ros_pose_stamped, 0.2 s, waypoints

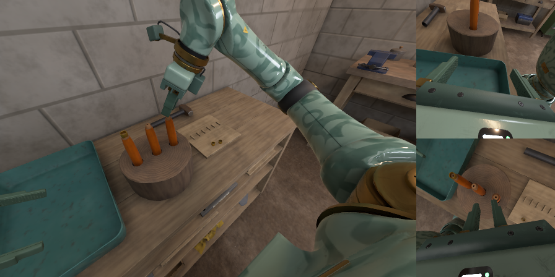R 511 -162 262, 31 36 -88, 70 -71 -4, 25. L 470 164 147, 1 -91 -42, -100 1 -3, 110. Base. Head -36 43. Camera 183 -48 465, 59 -43 -68, -58 -81 0
right_pose: {position: {x: 0.5112, y: -0.1616, z: 0.2619}, orientation: {x: -0.899, y: -0.363, z: -0.218, w: 0.111}}
right_gripper: {position: 0.0246}
left_pose: {position: {x: 0.4700, y: 0.1643, z: 0.1472}, orientation: {x: 0.588, y: -0.605, z: 0.389, w: 0.371}}
left_gripper: {position: 0.1100}
base: {forward: 0.0000, left: 0.0000, turn_left: 0.000}
head: {pan: -0.623, tilt: 0.749}

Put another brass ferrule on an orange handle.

right_pose: {position: {x: 0.5114, y: -0.2078, z: 0.2338}, orientation: {x: -0.899, y: -0.363, z: -0.217, w: 0.113}}
left_pose: {position: {x: 0.4700, y: 0.1640, z: 0.1473}, orientation: {x: 0.588, y: -0.605, z: 0.388, w: 0.371}}
